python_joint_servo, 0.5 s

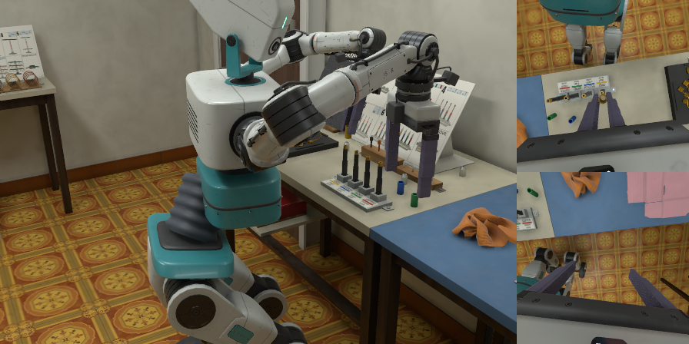R joints 13 118 12 111 126 -102 25, 306 -405 242, 0 0 -100, 0 -100 0, 128. L joints 108 31 -88 93 -59 103 -99, 397 116 170, -25 -6 -97, -25 97 0, 18. Torso joints 194. Base. Camera -241 -1393 718, 22 90 -39, 97 -24 -2
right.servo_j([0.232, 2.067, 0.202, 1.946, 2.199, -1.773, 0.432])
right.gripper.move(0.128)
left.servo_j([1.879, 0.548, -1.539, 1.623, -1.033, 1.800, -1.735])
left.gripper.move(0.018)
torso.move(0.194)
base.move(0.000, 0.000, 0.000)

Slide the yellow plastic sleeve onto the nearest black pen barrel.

left.servo_j([1.866, 0.551, -1.540, 1.651, -1.042, 1.776, -1.717])
left.gripper.move(0.000)
